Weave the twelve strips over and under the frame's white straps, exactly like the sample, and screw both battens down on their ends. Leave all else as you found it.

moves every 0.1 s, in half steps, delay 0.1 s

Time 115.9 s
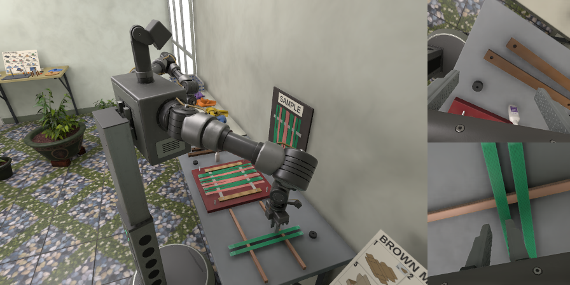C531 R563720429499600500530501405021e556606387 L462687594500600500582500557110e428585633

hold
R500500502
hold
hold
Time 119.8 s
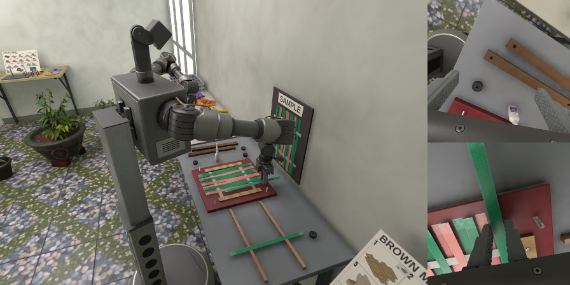C531 R563718508500600500530500405018e564615458 L462687594500600500582500557110e428585633

hold
hold
R498506500501498496500
R492514497501498492500
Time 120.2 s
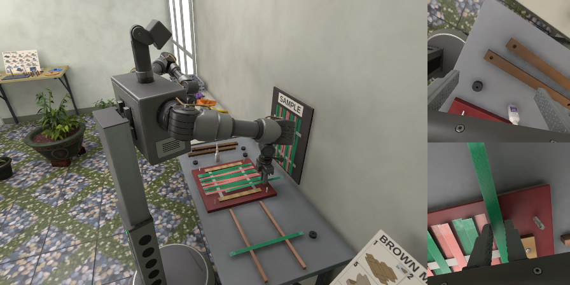C531 R564719508501600500530500405018e564615458 L462687594500600500582500557110e428585633

R475516492503500492500
R461510490
R449504487500500498500
R443500486
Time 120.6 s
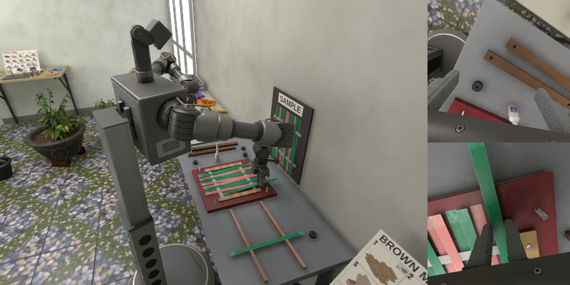C531 R558721507505600502530500405018e564617456 L462687594500600500582500557110e428585633

R437500485
R439500485
R447502488
R455504490500500502500
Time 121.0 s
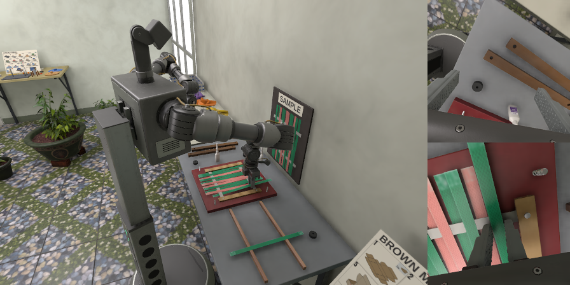C531 R546721504505600501530500405018e564619456 L462687594500600500582500557110e428585633

R467506491
R477506495499500504500
hold
R496502499500500502503
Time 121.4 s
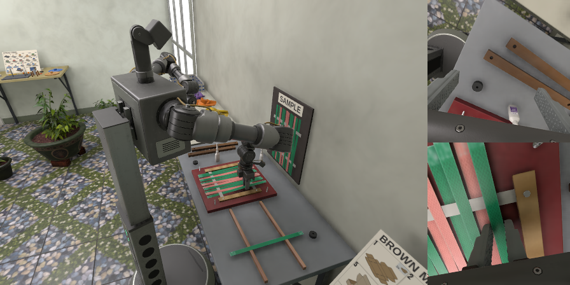C531 R539722503504600501530500405018e563622456 L462687594500600500582500557110e428585633

hold
hold
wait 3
R501490496
R500478488e509478495
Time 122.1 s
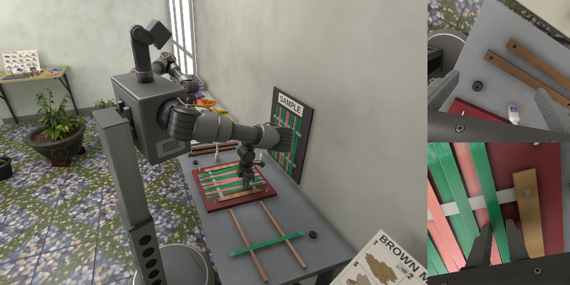C531 R539722503503600501530500405021e563622456 L462687594500600500582500557110e428585633

R501470466e514474474
R501470439
R503482409
R504494387
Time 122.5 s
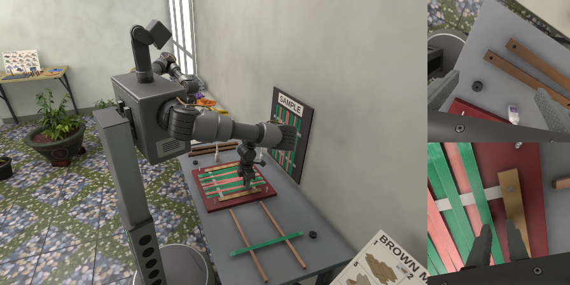C531 R539717496503600501530500405021e565617450 L462687595500600500582500557110e428585633

R504502373498500502500
R502504371
R503504369500500502500e489488365
R503504369500500502500e480482360
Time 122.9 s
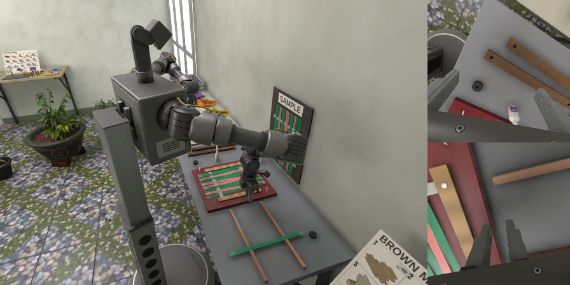C531 R540717472503600501530500405021e566616427 L462687594500600500582500557110e428585633

R505504367e466480358
R503506367500500502500e453478360
R503508369
R502506371500502502500
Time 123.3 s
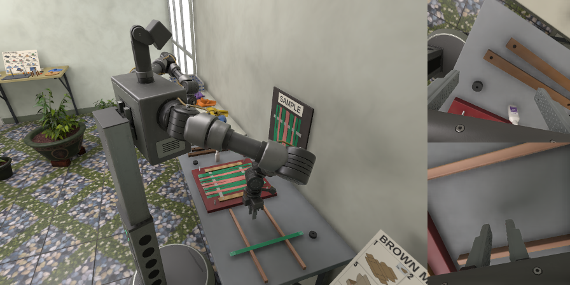C531 R540718445502600500530500405021e560612397 L462687594500600500582500557110e428585633

R503506379
R503508393
R503510422
R501508450
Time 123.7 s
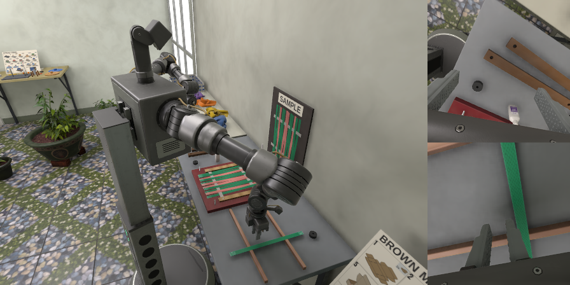C531 R541719420501600500529500404021e546606374 L462687594500600500582500557110e428585633

R501504478
hold
hold
hold
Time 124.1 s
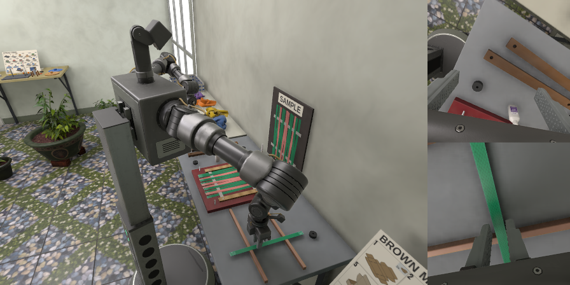C531 R541720413501600500529500404021e543605369 L462687594500600500582500557110e428585633

R500508500
R500518500
R500522502498500502500
R502520502
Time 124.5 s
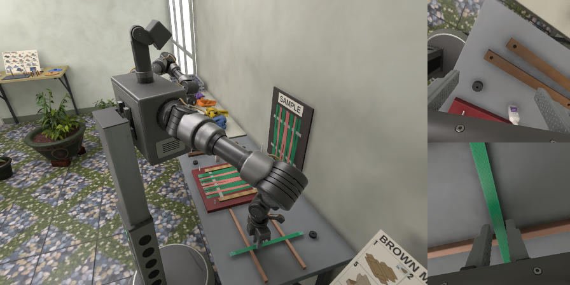C531 R541722413501600500529500404021e543606370 L462687594500600500582500557110e428585633

R500512502
hold
hold
R500500500500500500497
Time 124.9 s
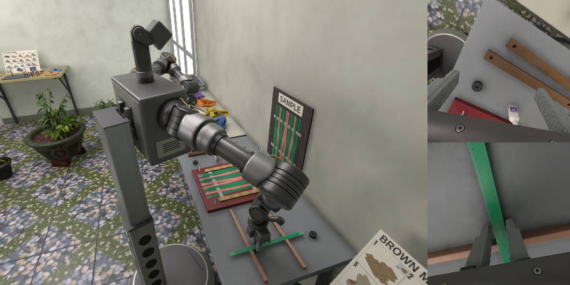C531 R541725413500600499529499404021e545607372 L462687594500600500582500557110e428585633

R500500500500500500496
hold
hold
hold
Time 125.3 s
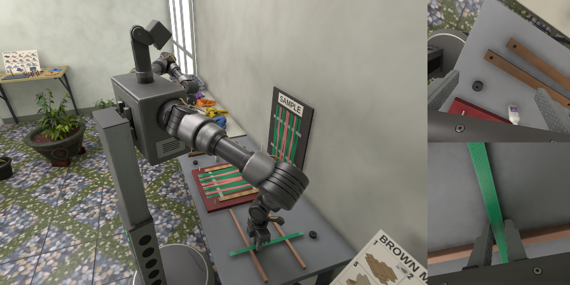C531 R541725413500600499529499404018e545607372 L462687594500600500582500557110e428585633

hold
R500486502
R497474506
R485464522
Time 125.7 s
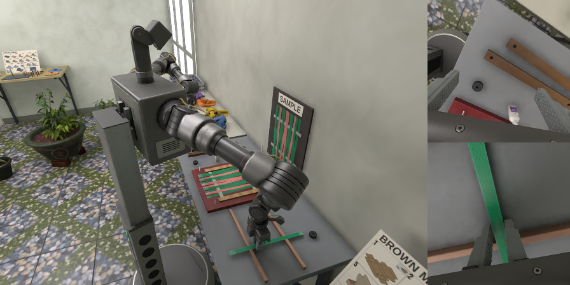C531 R541723414500600499529499404018e544607372 L462687594500600500582500557110e428585633

R470462542500498500500
R451462572e534510541
R436468592e557524579
R426478607e574542620
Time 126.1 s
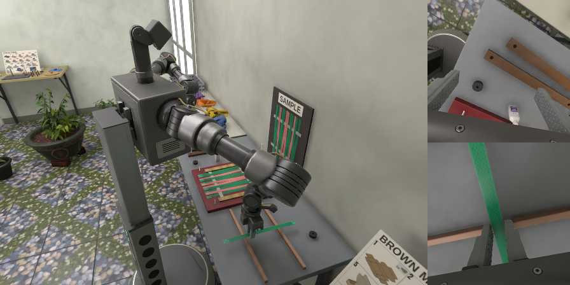C531 R532715427500600500530500405018e550608379 L462687594500600500582500557110e428585633

R424488610e574558658
R421494612e569560696
R421494614e552556730
R421494614e524546754
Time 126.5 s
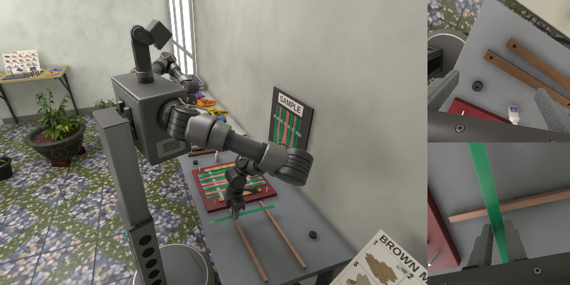C531 R518713447500600500531500405018e562617405 L462687594500600500582500557110e428585633

R419494612e491534757
R422496610e462522737
R424502606e441516702
R435512588e441518643
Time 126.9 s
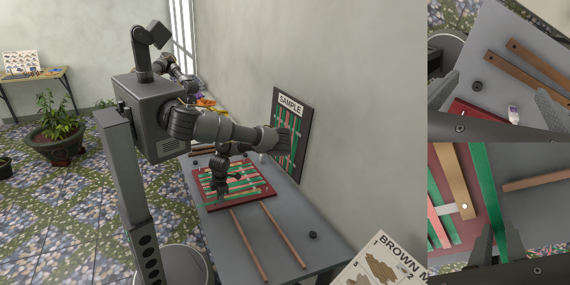C531 R502712470500600499531499405018e562624456 L462687595500600500582500557110e428585633

R450522566e451522588
R470528542e468524540
R485528522e482524510
R495518507e494516497
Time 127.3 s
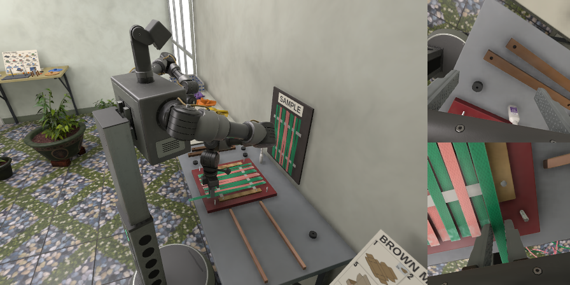C531 R494717482500600499530499405018e552629477 L462687595500600500582500557110e428585633

R498508502e498506498
hold
hold
hold
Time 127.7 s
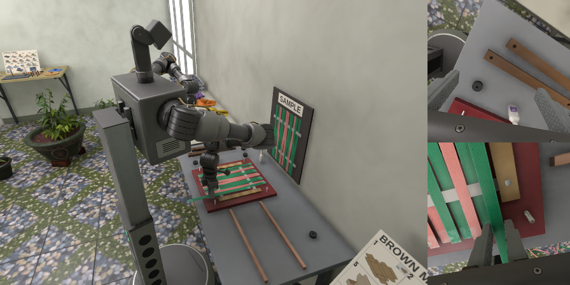C531 R493718483500600499530499405018e551630477 L462687594500600500582500557110e428585633

hold
R504506499499500506500
R510512499499500510500
R525512506499500508500
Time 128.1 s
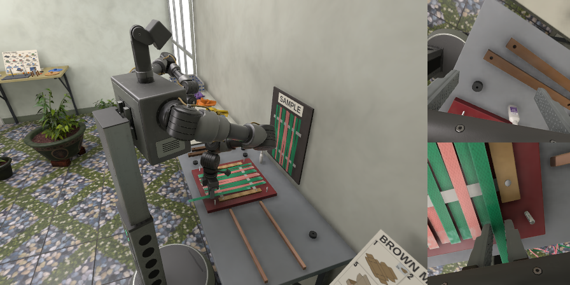C531 R493719483498600499530500405018e552631475 L462687595500600500582500557110e428585633

R541506512499500506500
R552502518
R554500518
R556500518
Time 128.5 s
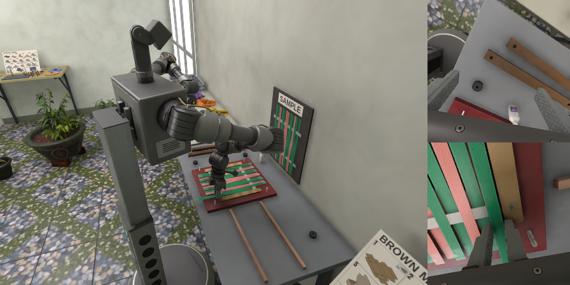C531 R502721485494600498530500405018e558628465 L462687594500600500582500557110e428585633

R556498518
R550500515
R544500514
R531500510
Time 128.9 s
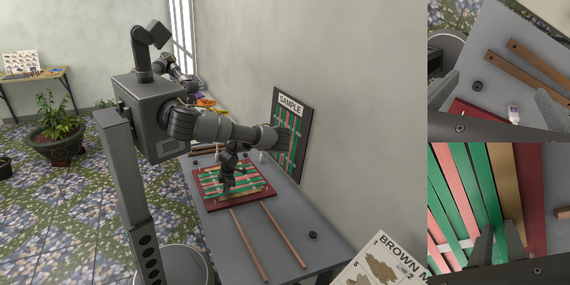C531 R513721489494600498530500405018e561624458 L462687594500600500582500557110e428585633

R521500507
R510500503
R504500501500500498503
hold
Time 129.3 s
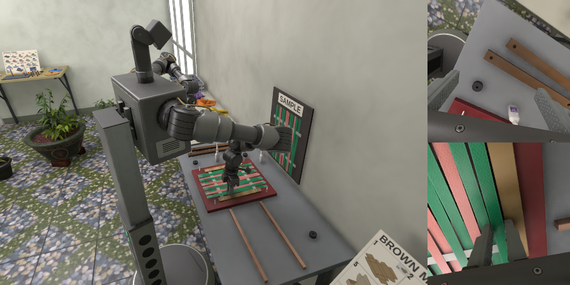C531 R517721490494600498530500405018e562622456 L462687594500600500582500557110e428585633

R498500500500500500500
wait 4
R500500498
hold
hold
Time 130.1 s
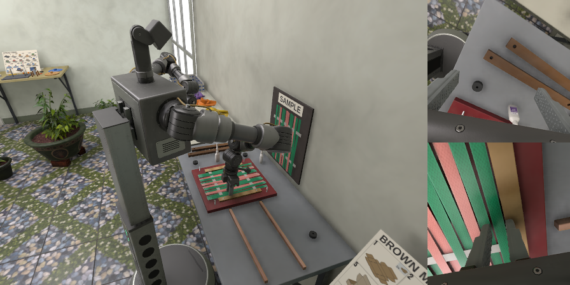C531 R517721490494600498530500405021e562623457 L462687594500600500582500557110e428585633

hold
L510510501500490500460
R500498500 L523522505500474500460
R500484500 L543542508500452500460
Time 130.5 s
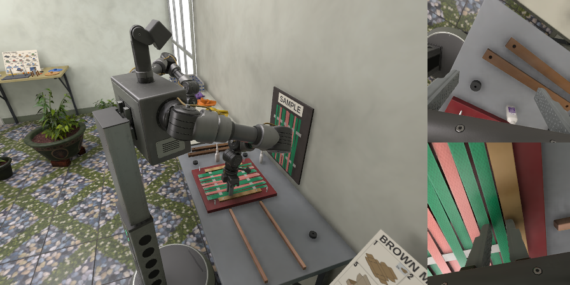C531 R517721490495600498530500405021e562623456 L463688595500600500580500561108e428586633

R502464500500496500500e509468509 L561562513500432500460
R509446493500480498500 L575576515500416500460
R516440484500460498500 L581580516500408500473
R528454472500432498500 L581572516500408498500e555558471
